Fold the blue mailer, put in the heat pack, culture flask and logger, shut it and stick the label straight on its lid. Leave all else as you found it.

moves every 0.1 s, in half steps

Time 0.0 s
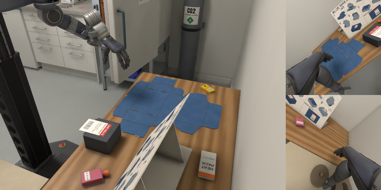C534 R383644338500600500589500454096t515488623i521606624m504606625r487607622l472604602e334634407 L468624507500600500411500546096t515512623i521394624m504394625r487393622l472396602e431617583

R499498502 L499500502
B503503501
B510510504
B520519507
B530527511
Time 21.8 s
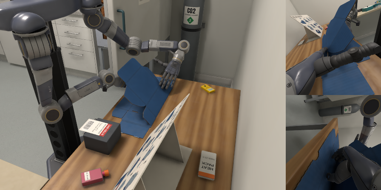C534 R502672512570568478537492593052t514513624i521580626m504581626r488581622l473583609e398656454 L532671543463593500529512595096t622499531i523355594m504347602r483356598l460377585e488631583

L470518513510504515500
Rt517498500 L473522510507504505500
L481518505m503503504
Lm504505506
Ri502502501
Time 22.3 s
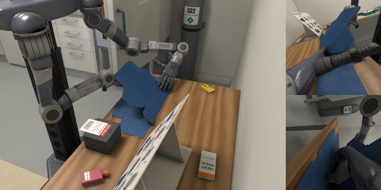C534 R501672513569569478537493593053t514512625i521580625m504581626r488581622l473583609e398656455 L529672544458591500527512596096t622499531i522351590m502343597r483356598l460377585e487632583

L492510499
Rt517500500
Ri502502500
hold
Rt517501500i502503500
Lm504505507
hold
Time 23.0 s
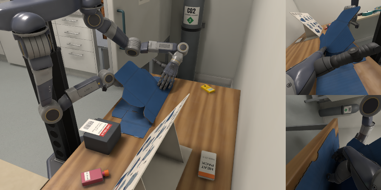C534 R501672513569569478537493593053t514513625i521580625m504581626r488581622l473583609e398656455 L529673544458591500526512596096t622499531i521351590m502343596r483356598l460377585e487632583

Rt516501499
hold
Li504505507
hold
hold
Rt516502500
Ri502503500 Lm504506507
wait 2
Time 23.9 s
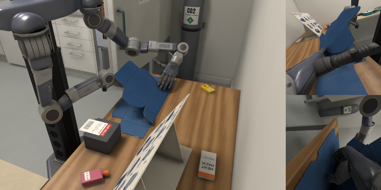C534 R501672513569569478536492593053t514512624i521580625m504581626r488581622l473583609e398656454 L529672544458591500526512596096t622499531i521352590m502343597r483356598l460377585e487632583

Rt516502501i502503501
Rt516502501 Li504505506
hold
Rt516502500
Lm505505507
Rt515502500
Lm505506507
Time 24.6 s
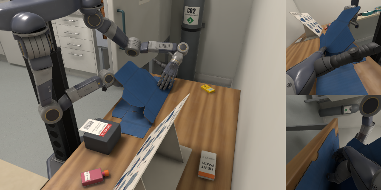C534 R501672512569569478537493593053t514513625i521581626m504581626r488581622l473583609e398656455 L528672544458591500526512596096t622499531i521352590m502342597r483356598l460377585e487632583

hold
hold
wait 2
Rt515502499
hold
Li503504506
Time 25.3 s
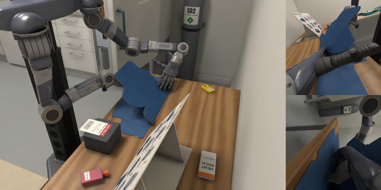C534 R501672512569569478537492593053t514513624i521580626m504581626r488581622l473583609e398656454 L528672544458591500526512596096t622499531i521352590m502343597r483356598l460377585e487632583

Lm505506508
Rt514503500 L501504496503508493500
L520492487497506482500
L534486481492504471500
Ri502503500 L535488480493502465500m501503503
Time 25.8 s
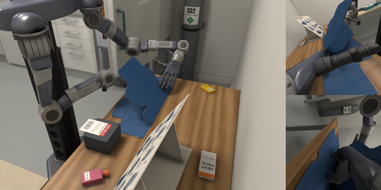C534 R501672512569569479536492593053t514513624i521581626m504581626r488581622l473583609e398656454 L534670542471595496529513595096t622499531i524354594m507348604r483356598l460377585e487632583

L536492482492500463500i502502503m498499498
L536494482493498465500
L542498482490498471500
L551504476485498484500
L560510479483496494500
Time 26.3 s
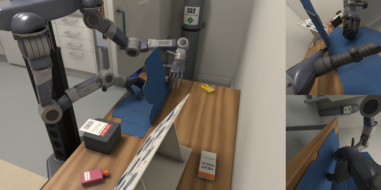C534 R501672512569569478537492593053t514513624i521581625m504581626r488581622l473583609e398656454 L547670536494599485530516594096t622499531i526356597m505347602r483356598l460377585e487632582

L561516491486492500500
L559512517492486501500
Rt514503501 L554496552502484498500
L550482575508484497500
Ri501501501 L545478584510484499500
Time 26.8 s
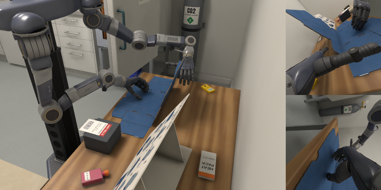C534 R501672512569569478537493593053t514514625i521581625m504581626r488581622l473583609e398656455 L562669547497598483517518597096t622499531i526356597m505347602r483356598l460377585e497621581

Ri501501500 L527480583512484498500e504474538
L491482576512482498500e465522560
L460482573510480499500
Rt514502500 L442482569510480499500
L442484555508482499500
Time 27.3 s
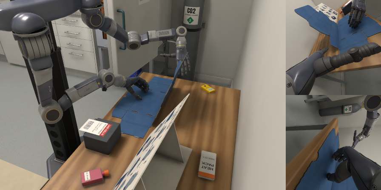C534 R501672512569569477537493593053t513514625i520581625m504581626r488581622l473583609e398657455 L555664569500600492499508600096t622499531i526356597m505347602r483356598l460377585e487626595

Ri502501501 L466492527504490499500
Ri502500501 L491498505
L502500498500500502500
Rt514502499i503500500 L502500498
R504524497 L500498498
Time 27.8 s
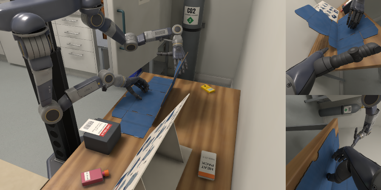C534 R501672513569569478537493593053t513513624i521581625m504581626r488581622l473583609e398656454 L553664571500600493496507600096t622499531i526356597m505347602r483356598l460377585e482630597

R504514497e500486498 L500488500e500486502
R501498496e498470500 L500472500e500470502
R500476498e500460498 L500458500e500460500
R498456500t509502500i499500500e505458495 L496448499e502456500
R498450498t496500501i498500500e505456495 L496446499e502456500
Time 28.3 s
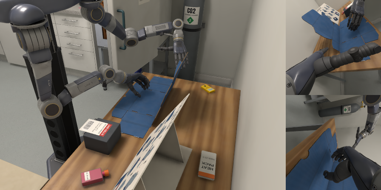C534 R502665512568570478537493593051t527515624i523581625m504581626r488581622l473583609e399649454 L553653571500600493496507600096t622499531i526356597m505347602r483356598l460377585e482622598

R497456496t490498501e502458498 L496454499e502456500
R497460496t490498500e502458498 L498460498e502458500
R498462498e502460498 L498462498e502460500
R498466498t497499500e498460500 L498468498e500462498
R498478498e493466505 L498480498e500468498
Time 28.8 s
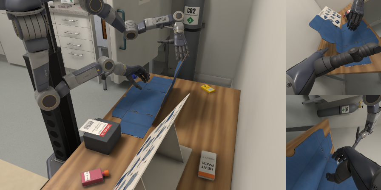C534 R502655512567571478537493592053t516513624i521581625m504581626r488581622l473583609e399637454 L553643571500600493497507600096t622499531i526356597m505347602r483356598l460377585e482610598

Rt499500500e496484503
hold
hold
hold
hold
Lt500501503i500502501
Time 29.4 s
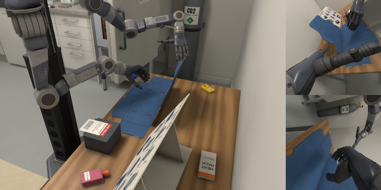C534 R502655512567571478537493592053t515513624i521581625m504581626r488581622l473583609e398635454 L553643571500600493497507600096t622499531i526356597m505347602r483356598l460377585e482609598

Lt492510528i499509509m500505506r500501502
Lt472518556i497521518m499516514r501509509l501502503
Lt444520571i496529522m499530520r503523518l504506507
Lt417508562i496529518m500535516r504526518l509513513
Lt420496538i497518510m500529510r504526514l510514513
